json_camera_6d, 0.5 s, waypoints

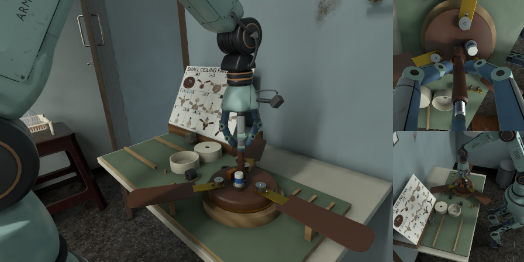R 112 31 616, 8 94 34, -93 20 -32, 22, tips 0 -19 146, 16 9 147, -16 10 146. Base. Camera 1198, -8 -93 -35
{"arm": {"position": [0.112, 0.031, 0.616], "rotation": [0.370, 0.291, -0.882, -0.926, 0.196, -0.324], "gripper": 0.022, "thumb": [0.000, -0.019, 0.146], "index": [0.016, 0.009, 0.147], "middle": [-0.016, 0.010, 0.146]}, "base": [0.000, 0.000, 0.000]}

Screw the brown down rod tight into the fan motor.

{"arm": {"position": [0.112, 0.031, 0.615], "rotation": [0.303, 0.305, -0.903, -0.950, 0.174, -0.260], "gripper": 0.001, "thumb": [0.000, -0.012, 0.146], "index": [0.011, 0.006, 0.147], "middle": [-0.012, 0.007, 0.146]}, "base": [0.000, 0.000, 0.000]}
